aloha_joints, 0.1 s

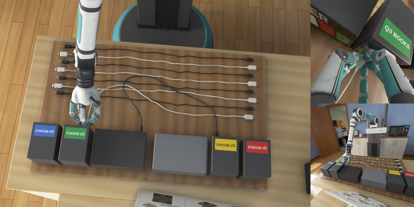R joints 27 70 86 -47 -26 133, 721 -248 69, 71 0 -71, -23 -95 -22, 19, tips 0 -15 145, 14 -5 144, 10 13 144, -8 18 146, -17 -10 146. Torso joints 852. Base. Camera 1075 31 1412, -31 -2 -95, -7 100 0
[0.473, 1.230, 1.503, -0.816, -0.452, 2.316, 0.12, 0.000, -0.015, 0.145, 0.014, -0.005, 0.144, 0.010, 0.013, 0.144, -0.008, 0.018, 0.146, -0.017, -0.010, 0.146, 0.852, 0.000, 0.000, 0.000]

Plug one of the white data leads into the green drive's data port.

[0.471, 1.233, 1.493, -0.823, -0.446, 2.326, 0.00, 0.000, -0.009, 0.142, 0.006, -0.002, 0.139, 0.005, 0.006, 0.139, -0.004, 0.005, 0.139, -0.006, -0.001, 0.139, 0.852, 0.000, 0.000, 0.000]
